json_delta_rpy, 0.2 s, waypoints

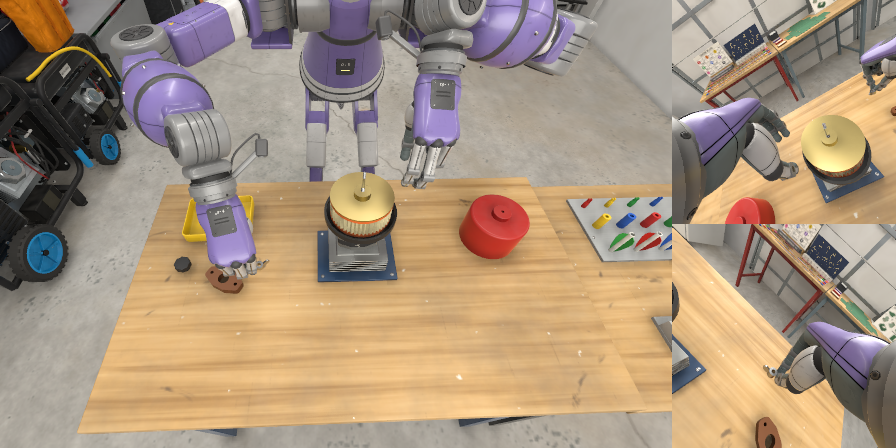R 674 -190 144, -1 0 -100, 96 27 0, 0, tips 15 38 124, 17 51 125, 6 46 63, -10 43 56. L 562 74 263, -1 -10 -99, -100 -1 1, 43, tips 15 -18 124, 24 -76 125, 6 -76 125, -10 -40 66. Base. Camera 939 -57 631, -59 2 -81, 3 100 1

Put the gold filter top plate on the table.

{"right": {"position": {"x": 17.8, "y": -36.7, "z": -37.0}, "rotation": {"roll": 0.0, "pitch": -0.5, "yaw": -6.5}, "thumb": {"thumb_x": 2.6, "thumb_y": 11.2, "thumb_z": -4.0}, "index": {"index_x": 2.1, "index_y": -12.3, "index_z": -4.1}, "middle": {"middle_x": 0.0, "middle_y": 0.0, "middle_z": -0.2}, "ring": {"ring_x": 0.0, "ring_y": 0.1, "ring_z": 0.0}}, "left": {"position": {"x": 7.4, "y": -48.7, "z": 18.0}, "rotation": {"roll": -1.5, "pitch": -0.4, "yaw": 0.0}, "thumb": {"thumb_x": 0.1, "thumb_y": 0.2, "thumb_z": 0.0}, "index": {"index_x": 0.0, "index_y": -0.1, "index_z": 0.0}, "middle": {"middle_x": 0.0, "middle_y": 0.1, "middle_z": -0.3}, "ring": {"ring_x": 0.0, "ring_y": 0.0, "ring_z": 0.5}}, "base": {"forward": -0.1, "left": -0.1, "turn_left": 0.0}}
